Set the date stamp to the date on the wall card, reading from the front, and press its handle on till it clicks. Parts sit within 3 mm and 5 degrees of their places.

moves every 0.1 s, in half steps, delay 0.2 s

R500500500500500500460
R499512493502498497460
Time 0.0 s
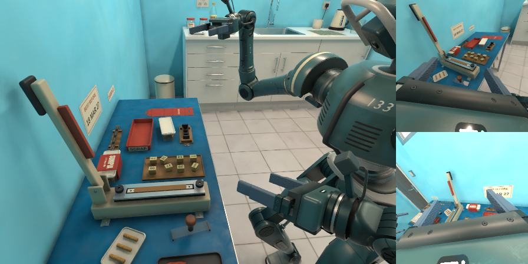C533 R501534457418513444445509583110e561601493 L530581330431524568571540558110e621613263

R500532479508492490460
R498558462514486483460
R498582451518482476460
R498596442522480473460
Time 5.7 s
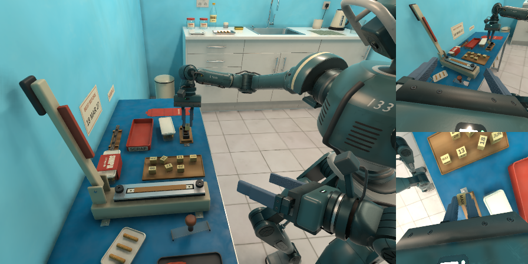C533 R490626454500595468400500500019e558594495 L530581330431524568571540558110e621613263

R495532529
R498522508
Re502508497
hold
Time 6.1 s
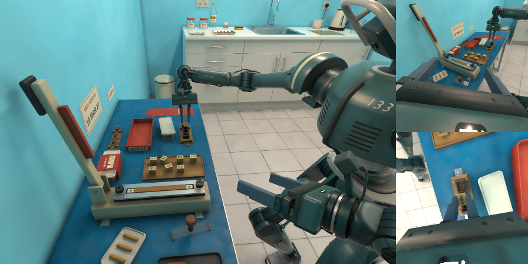C533 R487632467504595468401500489019e558593495 L530581330431524568571540558110e621613263

hold
R501514498
R502526497
R502532497
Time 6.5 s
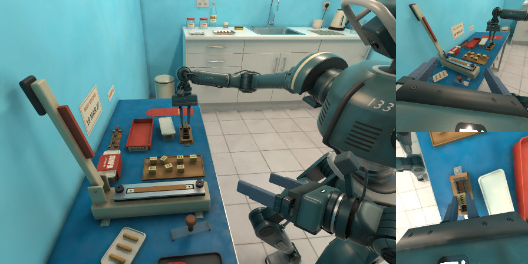C533 R487633467504595469401500489019e558594495 L530581329431524568571540558110e621613263

R500526500
R500520500
R500516500
R500516500
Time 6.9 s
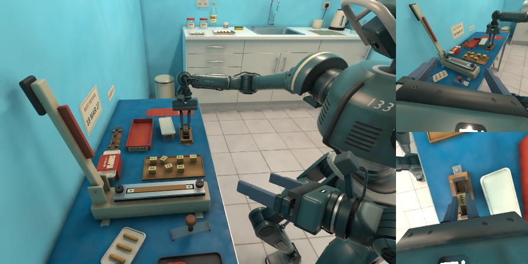C533 R487639467504595469401500489019e559595495 L530581330431524568571540558110e621613263

R500516500
R500512500
hold
hold
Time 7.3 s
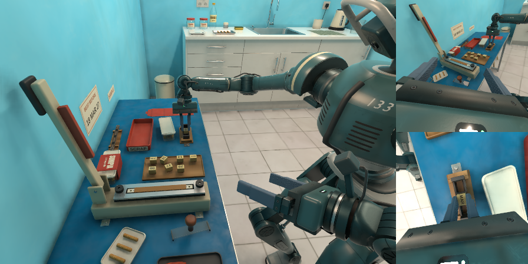C533 R487642467504595469401500489019e559596494 L530581330431524568571540558110e621613263

R500504500500500500510
hold
hold
hold
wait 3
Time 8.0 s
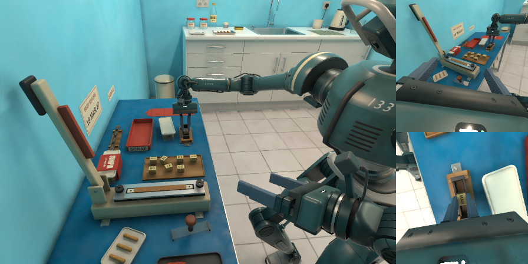C533 R487642467504595469401500489023e559597494 L530581329431524568571540558110e621613263

R500498500
R500488500
R500470500
R497446496
R494422490500504500500
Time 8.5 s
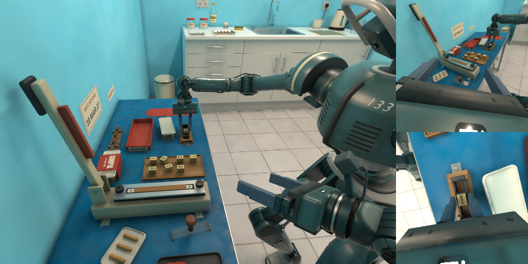C533 R487642467504595469401500489029e559596494 L530581330431524568571540558110e621613263

R486424467500512500497
R475446438500520500500
R464474416498526499500
R460492407497532501500e462526453
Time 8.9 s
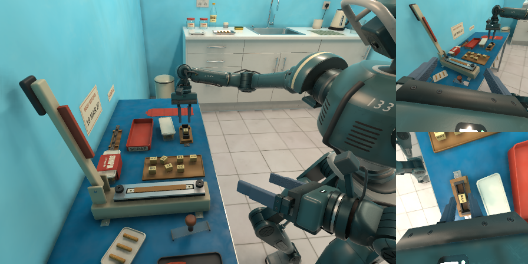C533 R486628464502595469400500493029e557593494 L530581330431524568571540558110e621613263

R461504405497534501500
R461506405497532501500
R461506405497532501500
R460506404499532502500
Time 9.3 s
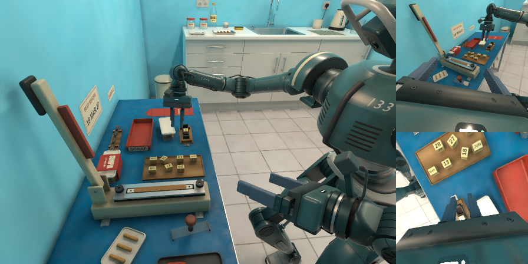C533 R478625445495594467401500515026e549597485 L530581330431524568571540558110e621613263

R462516412499530502500
R469530423499528502500
R477538446497520501500
R488536473500510500500
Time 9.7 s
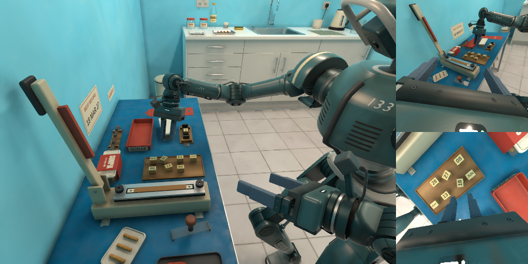C533 R470627425487594468407500537026e541600473 L530581329431524568571540558110e621613263

R496526491500504500500
R501514498
hold
hold
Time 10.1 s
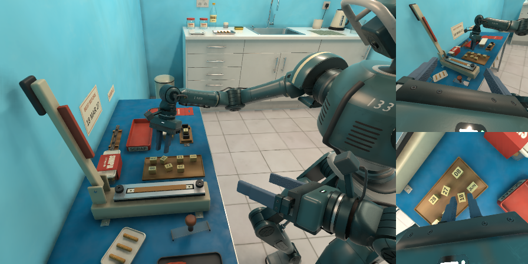C533 R467634417484594469411500546026e540603468 L530581330431524568571540558110e621613263

hold
R504514497
R506530497
R505538498
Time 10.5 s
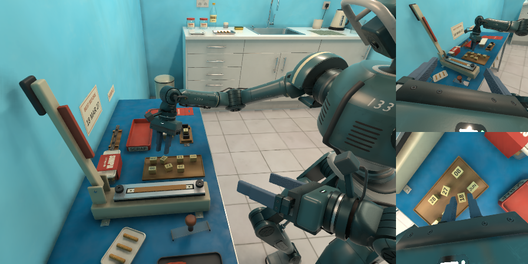C533 R467635417484594469411500546026e540603468 L530581329431524568571540558110e621613263

R503536499e509518496
R500526500
R500516500
hold
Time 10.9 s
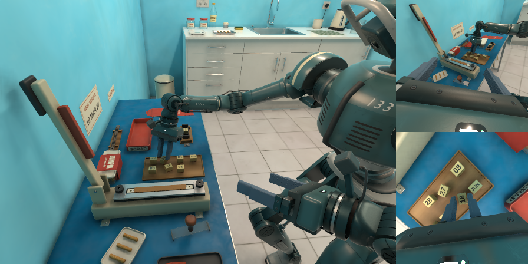C533 R468642417484594469411500546026e542606468 L530581330431524568571540558110e621613263

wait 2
R500500500500498500474
hold
R500500500500500500500
hold
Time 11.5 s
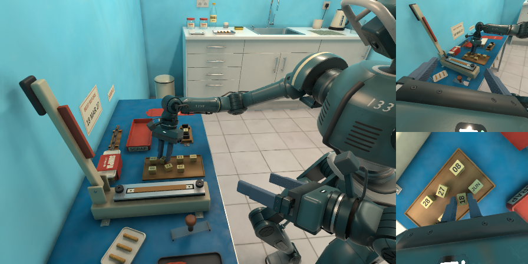C533 R468643417484594469411500545025e542607467 L530581330431524568571540558110e621613263

R500488500
R500468500
R499438502500504500500
R502414505500512500500
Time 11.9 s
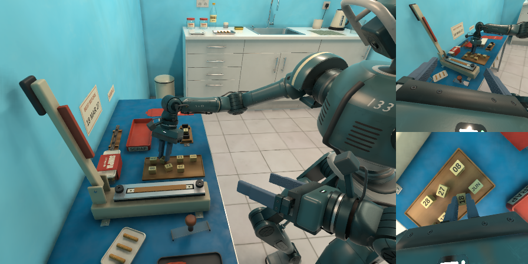C533 R468643417484594469411500545019e542607467 L530581330431524568571540558110e621613263

R506416515500526500500
R508446527500544500500
R511478534500556500500e517508519
R512494536500560500500
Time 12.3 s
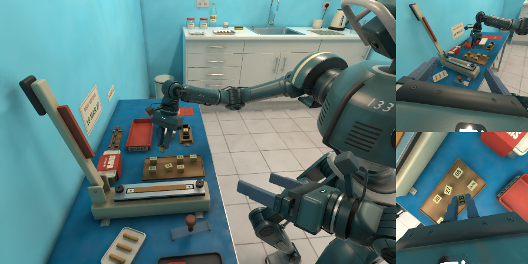C533 R469627418481594471416500554019e540602470 L530581329431524568571540558110e621613263

R513500535501562498500
R514504537501562498500
R514504537500562500500
R514504537500562500500
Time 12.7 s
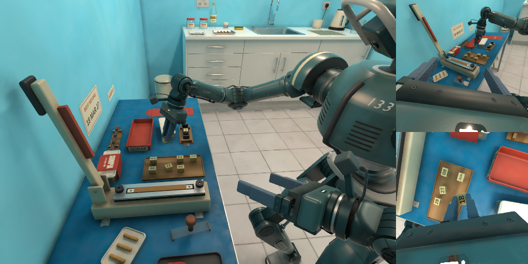C533 R471624426471594481446500584019e544604474 L530581330431524568571540558110e621613263

R515502538501562498500
R515502538500562500500e508492518
R516502537500560500500e505478528
R516502537500560500500e501472526
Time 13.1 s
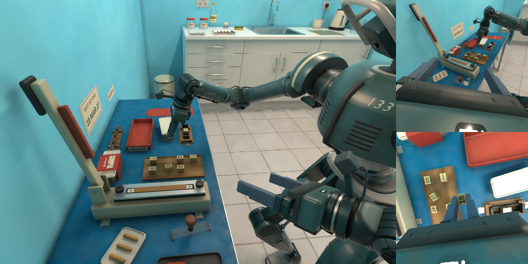C533 R474625434466594496489500599019e547605477 L530581330431524568571540558110e621613263

R517502535501562498500e500466525
R519502536501562498500e498468520
R518502538500562500500e498468520
R519502536500562500500e497468517
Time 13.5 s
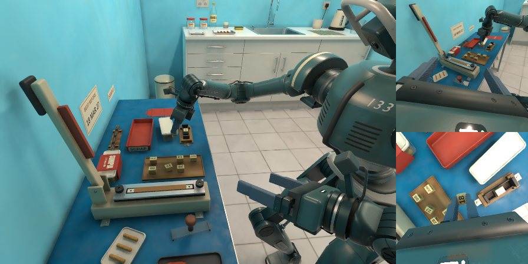C533 R477625442467594511533500594019e548600482 L530581330431524568571540558110e621613263

R519502536500562500500e497470514
R520502534500560500500e497466514
R521502537500562500500e498470512
R522502535500562500500e498476508
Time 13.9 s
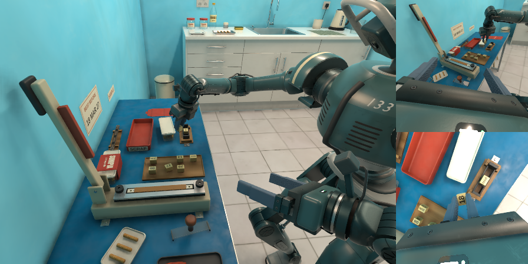C533 R481626449476594525571500570019e547593486 L530581330431524568571540558110e621613263

R521510532500560500500e499482506
R520522530501556498500e501484507
R515532522500544500500
R507536513500524500500
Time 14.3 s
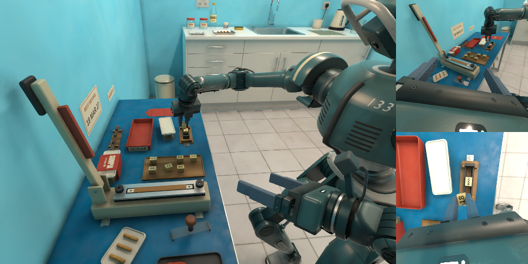C533 R486627457489594533595500532019e547588488 L530581330431524568571540558110e621613263

R504530505500510500500
R502516501
hold
hold
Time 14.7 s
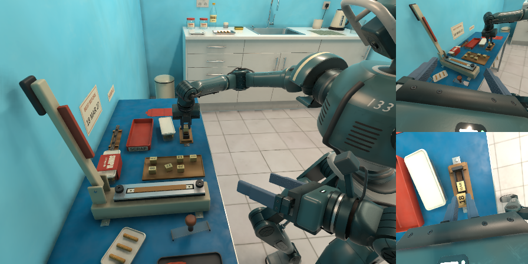C533 R488634460496594535599500511019e548588489 L530581330431524568571540558110e621613263

hold
R500510500
R499522502500498500500
R499528502
R502524501
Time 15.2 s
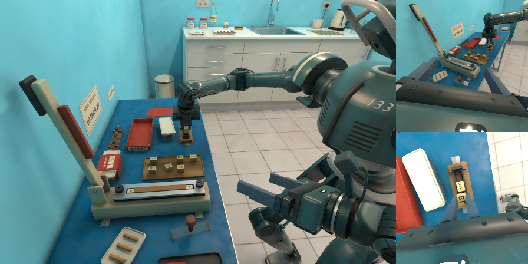C533 R488635460496594535599500511019e548589489 L530581329431524568571540558110e621613263

R500518500
R500514500
R500514500
R500516500
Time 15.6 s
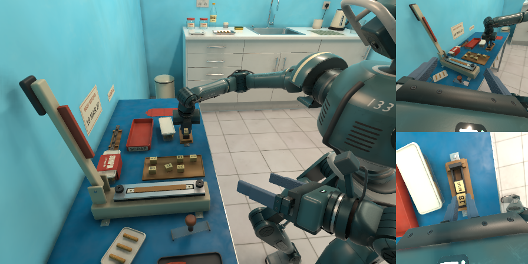C533 R488640460496594534599500512019e548590488 L530581330431524568571540558110e621613263

R500510500
R500504500
hold
hold
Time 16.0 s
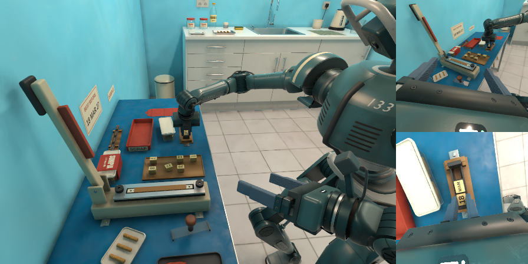C533 R488643460496594534599500512019e549591488 L530581329431524568571540558110e621613263

R500502500500500500510
hold
hold
hold
R500488500
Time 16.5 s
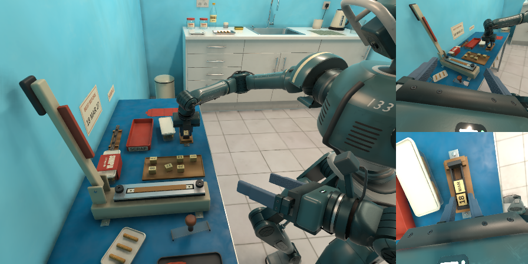C533 R488643460496594534599500512029e549591488 L530581330431524568571540558110e621613263

R500466500
R497438496500496500503
R495414488500488500500
R490420474500472500500e486460501
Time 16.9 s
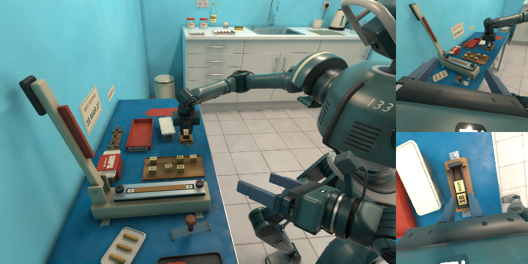C533 R488640460496594534599500512029e548590489 L530581330431524568571540558110e621613263

R485450457500452500500e484468496
R482482446500440500500
R480498441500438500500
R479504440500438500500
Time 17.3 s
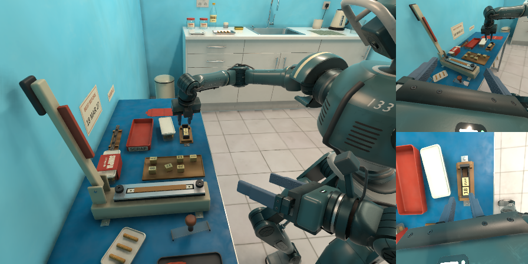C533 R486625455489594533595500532032e546584488 L530581329431524568571540558110e621613263

R480504441500438500500
R480504441498438499500
R480502441498438499500
R481504439500436500500
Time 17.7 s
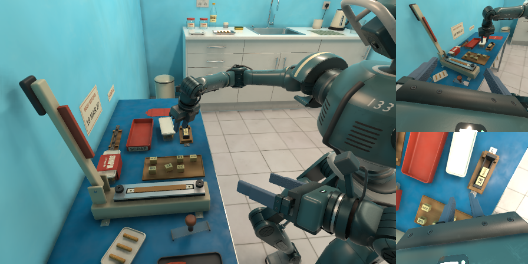C533 R482625442475594525571500571032e543584486 L530581329431524568571540558110e621613263

R483504440500436500500
R483504440500438500500
R486504439498438499500
R486504439498438499500
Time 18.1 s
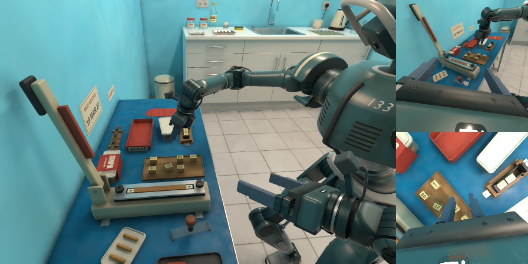C533 R478626430467594511531500595032e541585483 L530581329431524568571540558110e621613263

R486502439499436502500
R485508441499438502500
R488520443500442500500
R490532456500454500500
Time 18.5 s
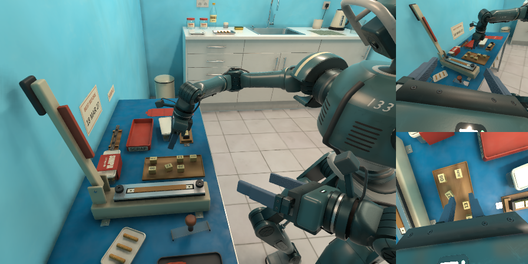C533 R475627417466594495486500599032e538586479 L530581330431524568571540558110e621613263

R496538475500474500500
R498532492500490500500
hold
hold
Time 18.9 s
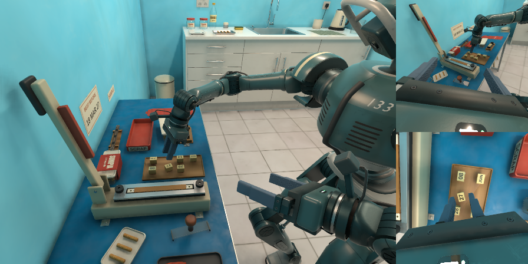C533 R473633407470594485454500589032e536588474 L530581329431524568571540558110e621613263

hold
hold
R504516497
R506532494
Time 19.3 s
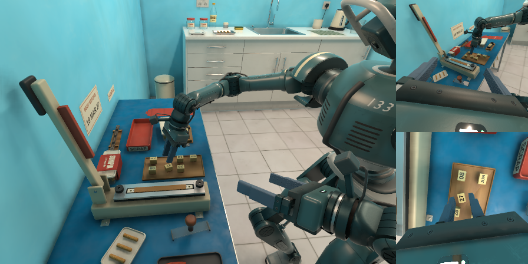C533 R473634407470594484453500589032e536589474 L530581330431524568571540558110e621613263

R505540496500502500500
R501536498
R502526501
R500516500
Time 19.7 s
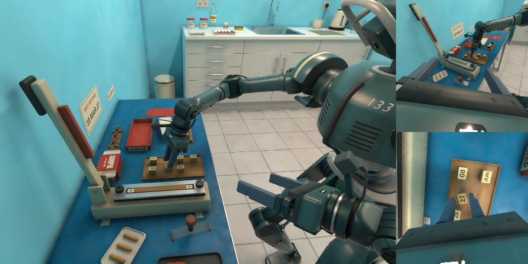C533 R474641406470594484454500589032e537591474 L530581329431524568571540558110e621613263

hold
hold
hold
R500500500500500500468
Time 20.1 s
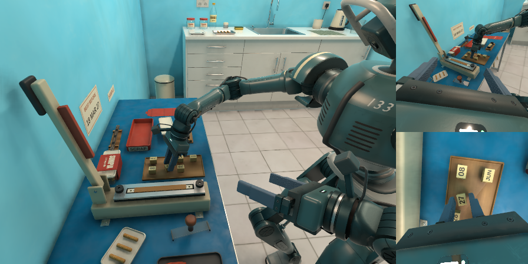C533 R474644406470594484454500589032e537592473 L530581330431524568571540558110e621613263

hold
hold
hold
R500496500
R500476500
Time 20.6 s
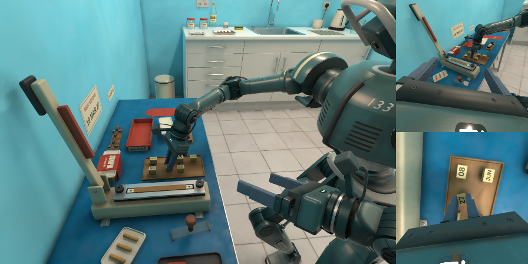C533 R474644406470594484454500589019e537592473 L530581330431524568571540558110e621613263

R501452503
R501424510500508500500
R502412524500518500500
R506430547500538500500
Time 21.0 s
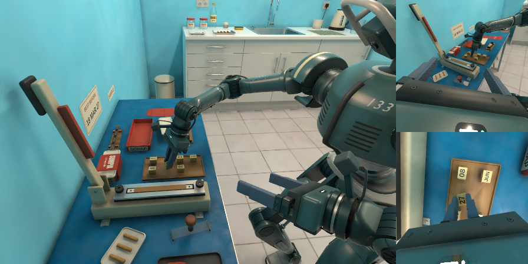C533 R474639407469594484454500589019e537591474 L530581330431524568571540558110e621613263

R510464568500554500500
R510490577500562500500
R511502579501562498500
R512504580501562498500
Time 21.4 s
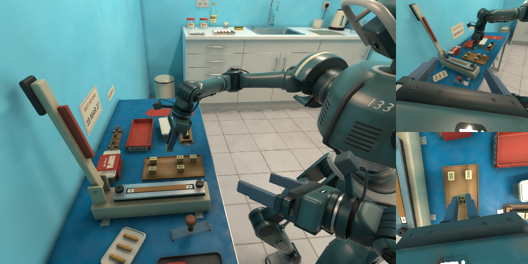C533 R475625416466594492478500598019e538585479 L530581329431524568571540558110e621613263

R512504580500564500500
R513504579500564500500
R515504579500562500500
R515504579500562500500
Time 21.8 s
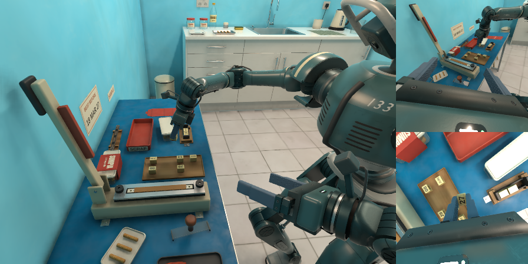C533 R478625433467594508524500597019e543585485 L530581330431524568571540558110e621613263

R516504578500564500500
R516504578501564498500
R516504578501562498500
R517502576502562501500
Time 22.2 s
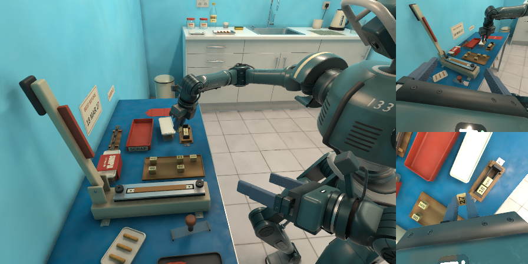C533 R481626450474594522566501575019e548584490 L530581330431524568571540558110e621613263

R518504574502562501500
R517516572500560500500
R515530563500552500500
R509538542501534498500
